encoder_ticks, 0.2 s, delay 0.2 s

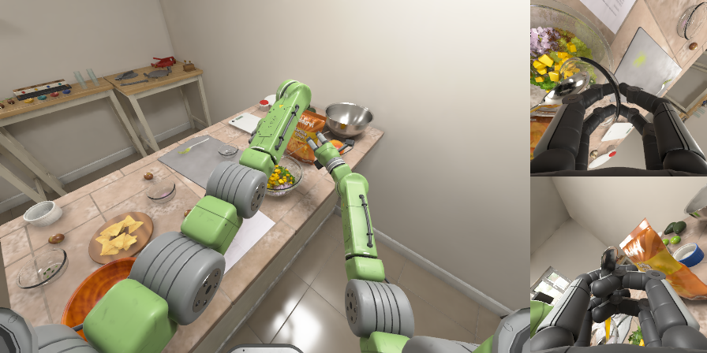R joints 8 -15 84 31 91 -30 67, 749 -179 232, 95 31 10, 27 -60 -75, 0, tips 19 16 124, 18 -15 94, -18 -21 97, -18 8 125. L joints -26 71 14 25 18 -132 -33, 713 26 198, 26 41 -87, 7 89 44, 0, tips 18 6 146, 18 -10 145, -18 -10 145, -18 4 146. Torso joints 706. Base. Head 0 45. Camera 116 -2 645, 71 0 -71, 0 -100 0
2134,1875,3001,2405,3078,1711,2812,0,19,16,124,18,-15,94,-18,-21,97,-18,8,125,1754,2855,2212,2329,2254,549,1674,0,18,6,146,18,-10,145,-18,-10,145,-18,4,146,706,0,0,2048,2048,2557

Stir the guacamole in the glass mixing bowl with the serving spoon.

2169,1849,3059,2426,2951,1641,2943,0,18,29,111,18,-23,93,-18,-23,99,-18,19,117,1754,2853,2216,2330,2257,547,1675,0,18,-5,140,19,8,135,-17,15,130,-17,-16,135,706,0,0,2048,2049,2557
